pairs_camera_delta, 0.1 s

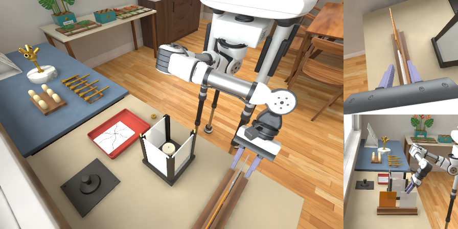R 212 165 510, -32 89 32, -77 -44 47, 35. Base. Camera 662, -1 -70 -71

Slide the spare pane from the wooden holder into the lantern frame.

position x=-6 y=+19 z=+10 rotation rx=-0.6 ry=+0.2 rz=-0.4 | base forward=+0 left=+0 turn_left=+0.0
